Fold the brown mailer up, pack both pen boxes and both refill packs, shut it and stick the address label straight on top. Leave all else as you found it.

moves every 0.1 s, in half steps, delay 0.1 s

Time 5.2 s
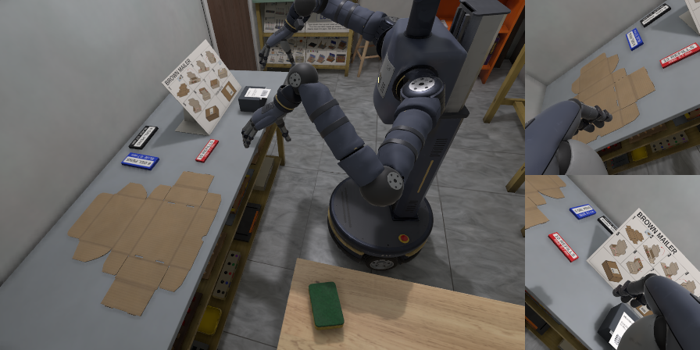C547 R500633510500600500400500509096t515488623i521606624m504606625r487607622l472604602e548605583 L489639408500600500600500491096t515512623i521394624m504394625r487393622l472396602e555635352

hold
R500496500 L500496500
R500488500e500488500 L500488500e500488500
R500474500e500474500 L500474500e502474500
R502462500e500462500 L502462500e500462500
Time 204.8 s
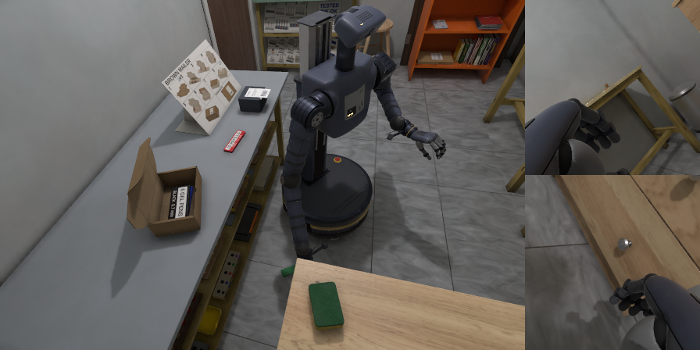C547 R524846378500600500533500406076t515501624i521592626m504592626r487592622l472594608e504749461 L667748479543571444458570557031t515476625i521430625m505429625r487429621l472428609e638726600

R500540500e500542500 L500542500e500542500
R500540500e500542502 L500540500e500540500
R500538500e500542504 L500536500e502540500
R500532500e498542508 L500532500e506538500
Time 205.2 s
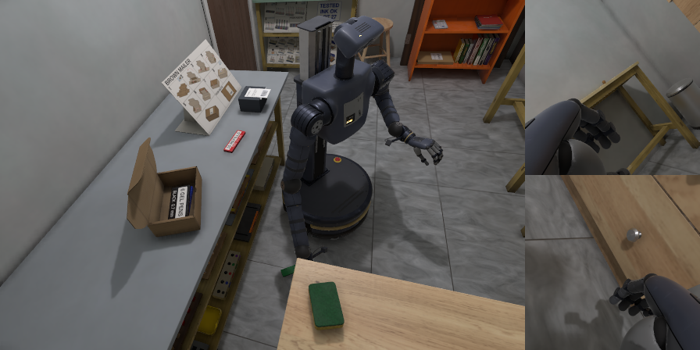C547 R524854378500600500533500406076t515501624i521592626m504592626r487592622l472594608e504756461 L667756479543571444458570557031t515476625i521430625m505429625r487429621l472428609e638733600

R500526500e498538510 L500526500e508532500
R500518500e500526506 L498520500e504522500
R500512500e500514502 L500512500e500512500
Re500504498 L500506500
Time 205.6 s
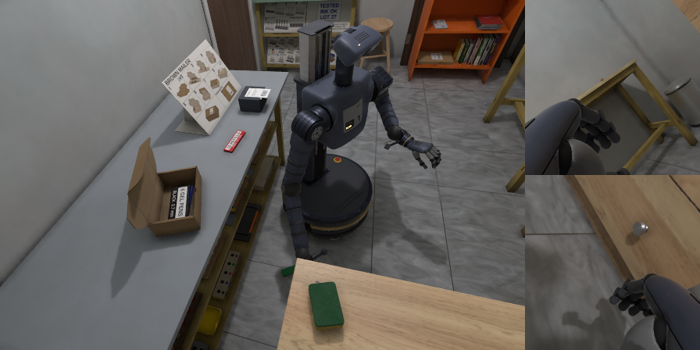C547 R524859378500600500533500406076t515501624i521592626m504592626r487592622l472594608e504764463 L667761479543571444458570557031t515476625i521430625m505429625r487429621l472428609e639741600

hold
hold
hold
R500504500 L500504500
R500516500e500514500 L500514500e500514500
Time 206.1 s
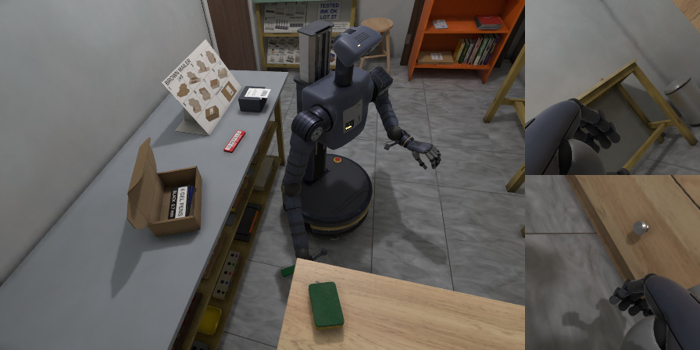C547 R524859378500600500533500406076t515501624i521592626m504592626r487592622l472594608e504764462 L667761479543571444458570557031t515476625i521430625m505429625r487429621l472428609e639741600

R500532500e500532502 L500530500e502532500
R500546500e500542500 L500546500e500542500
R500552500e500542492 L500552500e494546500
R500548500e500540494 L500550500e494544500
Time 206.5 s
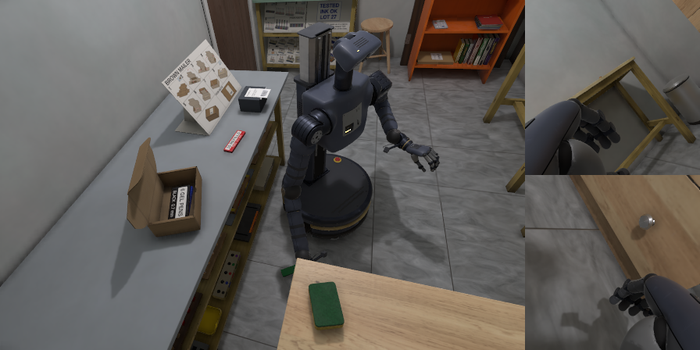C547 R524867378500600500533500406076t515501624i521592626m504592626r487592622l472594608e504772461 L667769479543571444458570557031t515476625i521430625m505429625r487429621l472428609e638749600

R500544500e500540498 L500544500e498542500
R500538500e500542504 L500538500e502540500
R500526500e498542512 L500526500e508536500
Re498524510
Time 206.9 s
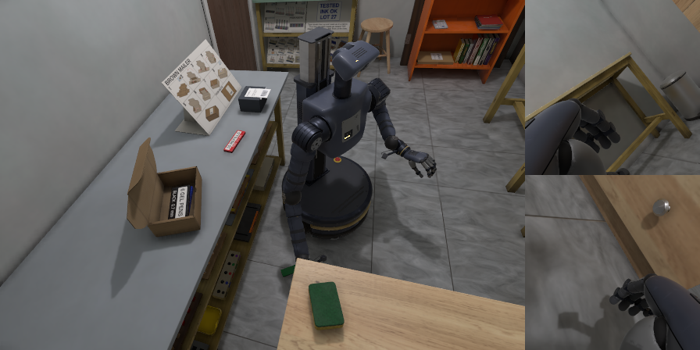C547 R524875377500600500533500406076t515501624i521592626m504592626r487592622l472594608e504779461 L667778479543571444457570557031t515476625i521430625m505429625r487429621l472428609e638756600

R500502500
hold
hold
hold
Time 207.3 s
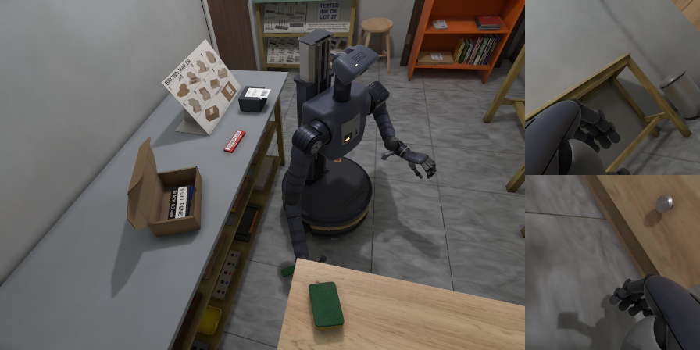C547 R524877377500600500533500406076t515501624i521592626m504592626r487592622l472594608e504782462 L667779479543571444458570557031t515476625i521430625m505429625r487429621l472428609e639758600

R485508532500502500500
R469518561
R461522575
R463520571
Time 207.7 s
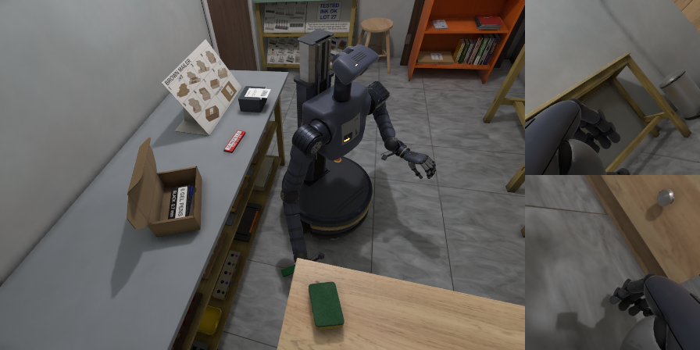C547 R521879384500600501532501405076t515501624i521592626m504592626r487592622l472594607e501782468 L667779479543571444458570557031t515476625i521430625m505429625r487429621l472428609e639758600

R463522573
R463522571498502500500
R463520571
R463520573
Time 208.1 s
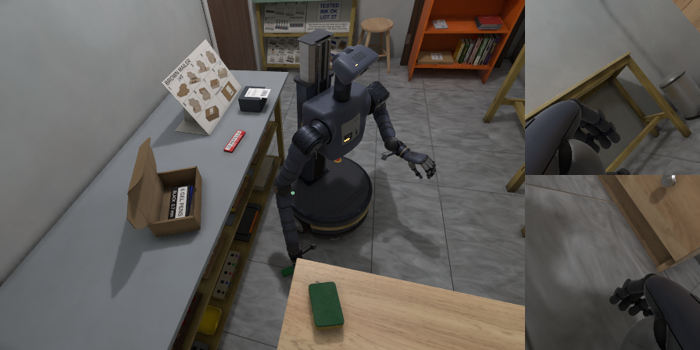C547 R513883400500600500532500405076t515501624i521592626m504592626r487592622l472594607e493779477 L667779479543571444458570557031t515476625i521430625m505429625r487429621l472428609e639758600

R463522573
R465520567
R477512542
hold
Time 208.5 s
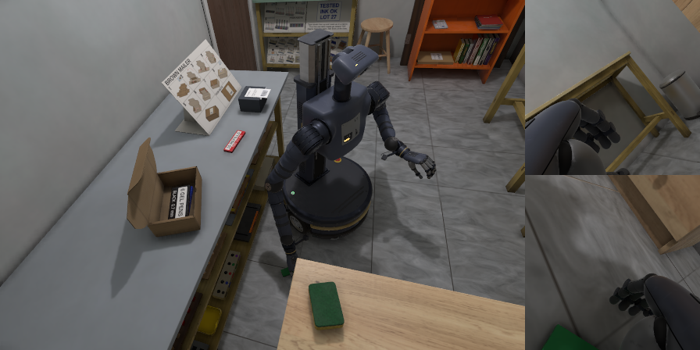C547 R504888416500600499531499405076t515501624i521592626m504592626r487592622l472594607e481773479 L667779479543571444458570557031t515476625i521430625m505429625r487429621l472428609e639758600

hold
hold
R490508516t500507501i500496500m500496500r500495500l500495502
R479516532
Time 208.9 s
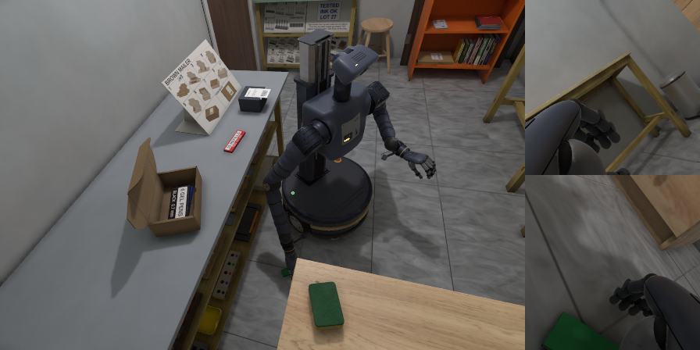C547 R504888417500600499531499405076t515501624i521592626m504592626r487592622l472594607e481773479 L667779479543571444458570557031t515476625i521430625m505429625r487429621l472428609e639758600

R482524524t500506500i500496500m500495500l500495501
R494528506i500496500m500495500r500495500l500496500
R500520500t500502500i500496500m500495500r500495500l500496500
R500510500t500504500i500496500m500495500r500495500l500495500
